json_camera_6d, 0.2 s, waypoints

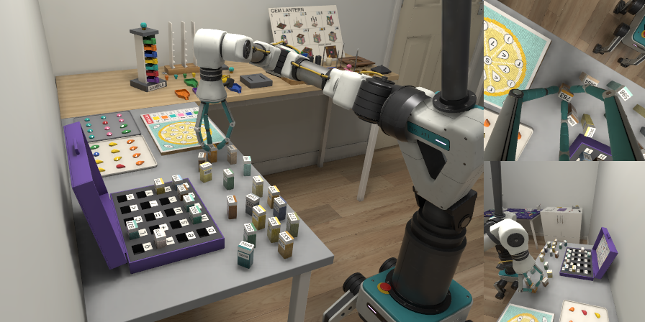R -87 -47 1182, -2 87 49, 39 46 -80, 27, tips 0 -20 199, 17 10 199, -17 10 199. Base. Camera 594, 3 -87 -49
{"arm": {"position": [-0.087, -0.047, 1.182], "rotation": [0.923, -0.172, 0.346, 0.385, 0.463, -0.798], "gripper": 0.027, "thumb": [0.000, -0.020, 0.199], "index": [0.017, 0.010, 0.199], "middle": [-0.017, 0.010, 0.199]}, "base": [0.000, 0.000, 0.000]}

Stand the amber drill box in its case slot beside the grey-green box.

{"arm": {"position": [-0.088, -0.043, 1.184], "rotation": [0.922, -0.171, 0.347, 0.386, 0.463, -0.798], "gripper": 0.019, "thumb": [0.000, -0.015, 0.199], "index": [0.013, 0.008, 0.199], "middle": [-0.013, 0.008, 0.199]}, "base": [0.000, 0.000, 0.000]}
